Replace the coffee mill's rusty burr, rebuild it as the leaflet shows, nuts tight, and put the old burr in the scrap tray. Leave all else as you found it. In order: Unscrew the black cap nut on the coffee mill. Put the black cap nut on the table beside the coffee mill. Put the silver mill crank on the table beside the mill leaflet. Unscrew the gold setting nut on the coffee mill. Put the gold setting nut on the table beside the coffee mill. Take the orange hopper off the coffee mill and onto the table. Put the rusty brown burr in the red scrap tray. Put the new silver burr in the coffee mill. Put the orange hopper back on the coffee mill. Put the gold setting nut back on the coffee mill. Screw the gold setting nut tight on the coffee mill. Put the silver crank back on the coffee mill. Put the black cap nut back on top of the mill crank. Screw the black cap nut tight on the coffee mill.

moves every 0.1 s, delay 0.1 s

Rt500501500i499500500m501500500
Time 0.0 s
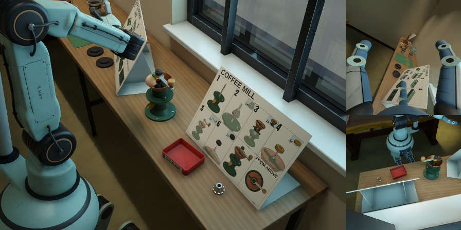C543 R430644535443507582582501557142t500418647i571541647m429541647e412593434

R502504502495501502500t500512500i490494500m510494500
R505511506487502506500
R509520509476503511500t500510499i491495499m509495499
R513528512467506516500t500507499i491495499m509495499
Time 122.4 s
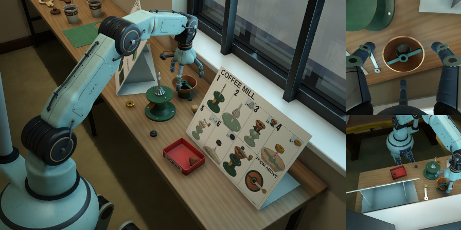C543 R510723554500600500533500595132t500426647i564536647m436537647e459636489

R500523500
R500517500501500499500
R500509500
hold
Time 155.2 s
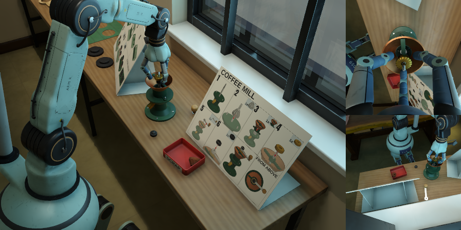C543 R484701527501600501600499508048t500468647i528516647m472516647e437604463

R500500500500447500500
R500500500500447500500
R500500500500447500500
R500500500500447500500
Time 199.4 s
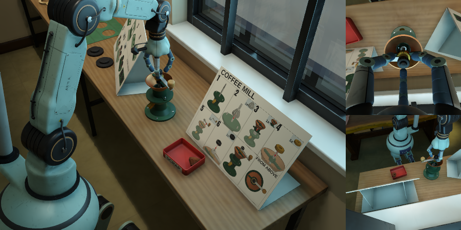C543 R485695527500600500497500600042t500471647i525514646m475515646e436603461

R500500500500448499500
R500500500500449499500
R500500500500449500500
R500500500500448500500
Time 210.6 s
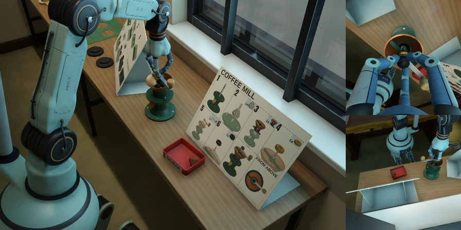C543 R485696527500600500569500427022t500482646i519504646m487514646e436603462

R500499500500532500500i481502494
Rt500512495i479502492m509480491
Rt500514494i478502491m511477490
Rt500516493i476502490m513475488
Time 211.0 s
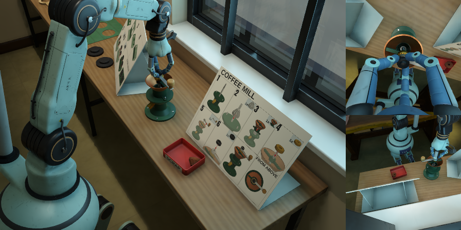C543 R485696527500600500537500407021t500481646i518503645m487514646e436603462

R499500499500503500500i476502490m512475488
R499500499500518500500i476503489m512474487
R498500499500531500500i476503490m512474487
R498500499500523500500
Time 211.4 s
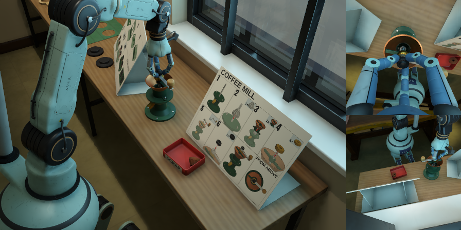C543 R485695527500600500520500402021t500481646i517504645m486513646e436603462

R498500500500508500500t501516492i477504490
hold
Rt501516492i476505490
Rt501512494i482501492m512481490
Rt500504498i494500498m504494497
Rt500499500i501501500m499500500
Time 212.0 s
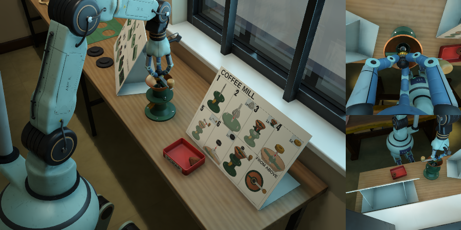C543 R485695527500600500506500400021t500481646i517504646m486514646e436603462

Rt500497500i502502500m497501500
Rt500495500i503504500m494501500
Rt500488500i509509500m487503500
Rt500491500i509511500m489501500
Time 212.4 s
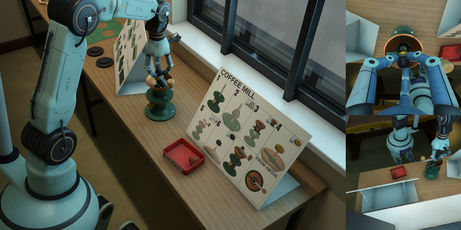C543 R485695527500600500506500400028t500478646i521505646m484515646e436603461

Ri506508500
Ri501504500
Rm499499500
R500498500
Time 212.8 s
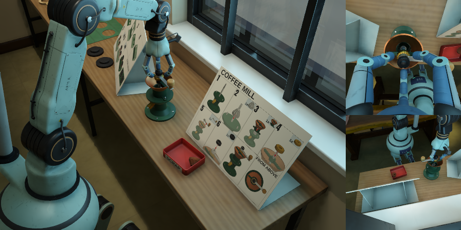C543 R485695527500600500506500400047t500469646i528516646m473516646e436603461

R500487500
R500476499500499500500t500493500i506503500m494503500
R498474497502493498500t500481500i516509500m484509500
R496477495505485496500t500480500i517510500m482510500
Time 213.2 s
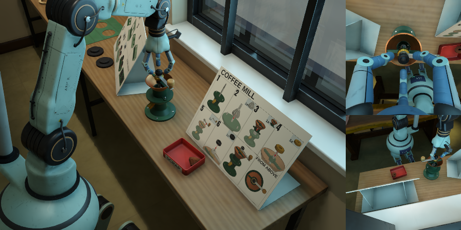C543 R485689526500600501508501400054t500465646i530517646m470517646e433601458

R493478492507476492500
R492477489508469489500i506504500
R491477488507466487500
R491480489506467486500
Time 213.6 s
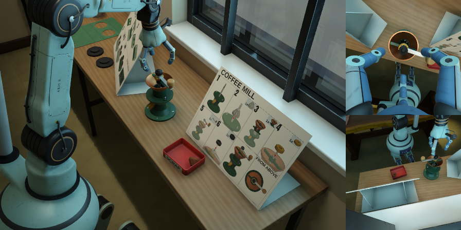C543 R482680524509599512540507409088t500448646i545526646m455526646e426597449

R492483491505467484500
R494486492504469484500
R495490493503474486500
R497493495502482489500
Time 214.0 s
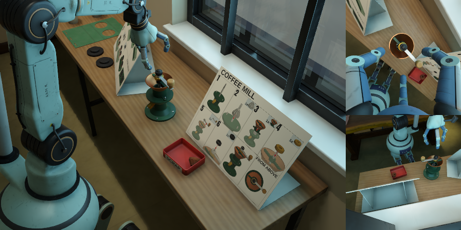C543 R479672520522594528579499439089t500447646i545527646m454526646e415593435

R498496498501491494500
hold
hold
hold
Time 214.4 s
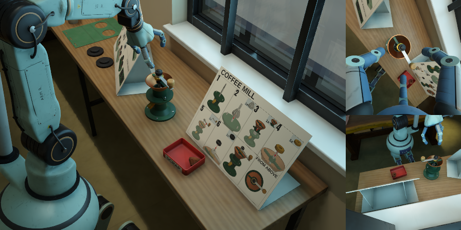C543 R478670519526590534588491454089t500447646i545527646m454526646e412593430

hold
hold
hold
hold
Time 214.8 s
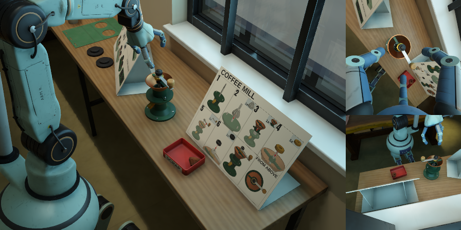C543 R478670519526590534588492454089t500447646i545527646m454526646e412593430

hold
hold
hold
hold
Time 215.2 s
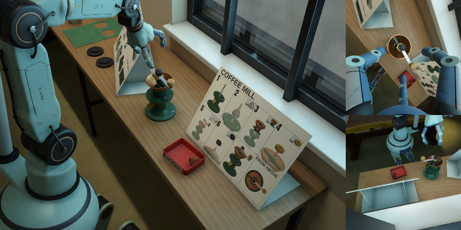C543 R478670519526590534588492454089t500447646i545527646m454526646e412593430

done
